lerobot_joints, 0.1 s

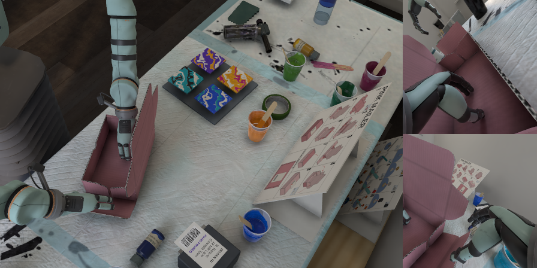R joints 94 86 -114 112 66 -8 69, 497 -262 163, -1 44 -90, 99 15 7, 65, tips 13 -1 105, 18 77 105, 3 76 105. L joints 98 25 -127 86 8 -3 96, 467 -17 15, 0 0 -100, -33 94 0, 40, tips 12 -13 104, 18 -65 105, 3 -66 105. Torso joints 247. Base. Camera 818 -623 1089, -11 56 -82, 96 26 5
{"right_j1.pos": 93.6, "right_j2.pos": 85.7, "right_j3.pos": -114.1, "right_j4.pos": 112.1, "right_j5.pos": 65.8, "right_j6.pos": -8.4, "right_j7.pos": 69.4, "right_grip.pos": 81, "right_thumb_x.pos": 12.8, "right_thumb_y.pos": -1.2, "right_thumb_z.pos": 104.8, "right_index_x.pos": 17.8, "right_index_y.pos": 76.6, "right_index_z.pos": 105.3, "right_middle_x.pos": 3.5, "right_middle_y.pos": 76.1, "right_middle_z.pos": 105.1, "left_j1.pos": 98.5, "left_j2.pos": 24.9, "left_j3.pos": -126.9, "left_j4.pos": 86.3, "left_j5.pos": 8.2, "left_j6.pos": -2.5, "left_j7.pos": 96.4, "left_grip.pos": 50, "left_thumb_x.pos": 12.3, "left_thumb_y.pos": -12.5, "left_thumb_z.pos": 104.3, "left_index_x.pos": 17.6, "left_index_y.pos": -65.0, "left_index_z.pos": 105.1, "left_middle_x.pos": 3.5, "left_middle_y.pos": -66.0, "left_middle_z.pos": 105.0, "t1.pos": 247.5, "forward.pos": 0.0, "left.pos": 0.0, "turn_left.pos": 0.0}

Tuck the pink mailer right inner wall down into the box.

{"right_j1.pos": 100.6, "right_j2.pos": 80.4, "right_j3.pos": -131.2, "right_j4.pos": 103.5, "right_j5.pos": 60.8, "right_j6.pos": 13.4, "right_j7.pos": 71.8, "right_grip.pos": 73, "right_thumb_x.pos": 12.8, "right_thumb_y.pos": 2.8, "right_thumb_z.pos": 104.8, "right_index_x.pos": 17.8, "right_index_y.pos": 72.6, "right_index_z.pos": 105.3, "right_middle_x.pos": 3.5, "right_middle_y.pos": 73.7, "right_middle_z.pos": 105.0, "left_j1.pos": 98.0, "left_j2.pos": 24.7, "left_j3.pos": -126.9, "left_j4.pos": 85.9, "left_j5.pos": 8.1, "left_j6.pos": -2.7, "left_j7.pos": 96.3, "left_grip.pos": 52, "left_thumb_x.pos": 15.3, "left_thumb_y.pos": -12.8, "left_thumb_z.pos": 104.4, "left_index_x.pos": 17.0, "left_index_y.pos": -67.1, "left_index_z.pos": 105.6, "left_middle_x.pos": 3.4, "left_middle_y.pos": -67.8, "left_middle_z.pos": 105.9, "t1.pos": 245.2, "forward.pos": 0.0, "left.pos": -0.1, "turn_left.pos": 0.0}
